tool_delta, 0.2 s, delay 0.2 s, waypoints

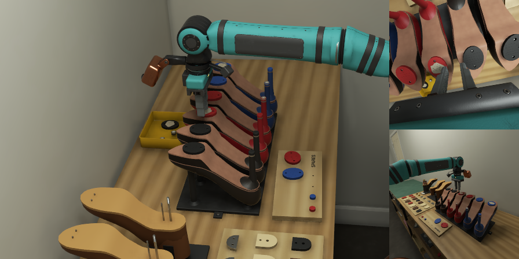R -57 942 1531, 0 100 0, -25 0 -97, 27. Base. Camera 1174, -5 55 83, 100 8 0

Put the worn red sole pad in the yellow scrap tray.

R497457502500500495534 B501500500
